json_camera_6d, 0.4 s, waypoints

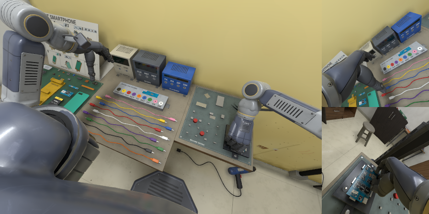R 312 155 551, -1 58 81, -29 77 -56, 8, tips 17 31 106, 18 64 108, 6 43 73, -10 40 64, -21 39 58. L -229 -151 502, 0 56 83, -37 77 -52, 96, tips 15 12 123, 21 -106 124, 4 -106 125, -13 -107 122, -28 -104 102. Base. Camera 566, 0 -56 -83
{"right": {"position": [0.312, 0.155, 0.551], "rotation": [0.957, 0.243, -0.160, -0.291, 0.774, -0.562], "gripper": 0.008, "thumb": [0.017, 0.031, 0.106], "index": [0.018, 0.064, 0.108], "middle": [0.006, 0.043, 0.073], "ring": [-0.010, 0.040, 0.064], "little": [-0.021, 0.039, 0.058]}, "left": {"position": [-0.229, -0.151, 0.502], "rotation": [0.927, 0.309, -0.212, -0.375, 0.766, -0.522], "gripper": 0.096, "thumb": [0.015, 0.012, 0.123], "index": [0.021, -0.106, 0.124], "middle": [0.004, -0.106, 0.125], "ring": [-0.013, -0.107, 0.122], "little": [-0.028, -0.104, 0.102]}, "base": [0.000, 0.000, 0.000]}

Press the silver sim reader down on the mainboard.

{"right": {"position": [0.310, 0.134, 0.538], "rotation": [0.872, 0.406, -0.274, -0.489, 0.704, -0.515], "gripper": 0.008, "thumb": [0.017, 0.030, 0.106], "index": [0.018, 0.064, 0.108], "middle": [0.006, 0.043, 0.074], "ring": [-0.010, 0.040, 0.066], "little": [-0.021, 0.039, 0.059]}, "left": {"position": [-0.230, -0.151, 0.502], "rotation": [0.927, 0.309, -0.211, -0.374, 0.767, -0.521], "gripper": 0.096, "thumb": [0.015, 0.012, 0.123], "index": [0.021, -0.106, 0.124], "middle": [0.004, -0.106, 0.125], "ring": [-0.013, -0.107, 0.122], "little": [-0.028, -0.104, 0.102]}, "base": [0.000, 0.000, 0.001]}
